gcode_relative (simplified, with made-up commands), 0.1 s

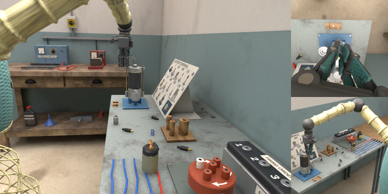R 768 -5 246, -1 1 -100, 66 75 0, 9. Base. Camera 242 -1065 392, 52 81 -29, 85 -53 3

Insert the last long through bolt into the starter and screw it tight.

G91 G1 X2.2 Y0.9 Z0.0 A0.1 B0.1 C-11.3 S0.0
